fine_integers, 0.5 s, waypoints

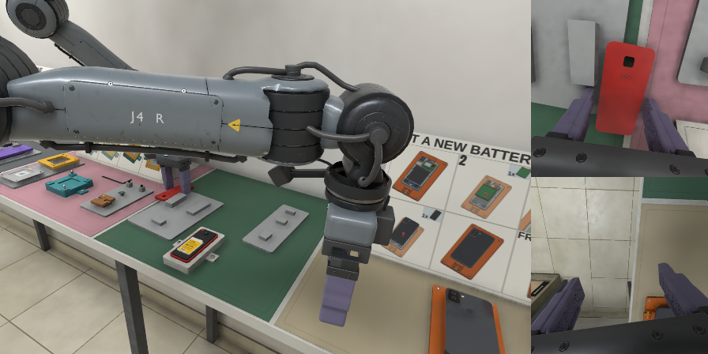R 460 -180 180, -1 0 -100, 22 98 0, 94. L 93 347 18, 10 -8 -99, -86 50 -12, 62. Base. Camera 366 -497 470, -1 90 -43, 100 4 6
45986,-18028,17996,-3490,-31169,42,9400,9302,34718,1812,-15345,26826,-1753,6200,0,0,0

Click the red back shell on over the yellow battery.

45987,-18025,18001,-3490,-31170,41,9400,9301,34727,1815,-15347,26830,-1754,4300,-4,6,-1
